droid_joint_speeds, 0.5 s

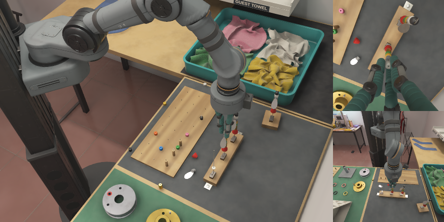R joints 40 -4 55 92 -10 38 23, 516 -343 966, 0 0 -100, 93 36 0, 12. Torso joints 924. Base. Camera 185 -996 1908, 14 64 -75, 95 -31 -9

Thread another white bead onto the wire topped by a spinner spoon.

[-0.01, 0.01, 0.06, -0.02, 0.02, -0.06, 0.02, 0.95, 0.000, 0.000, 0.000, 0.000]
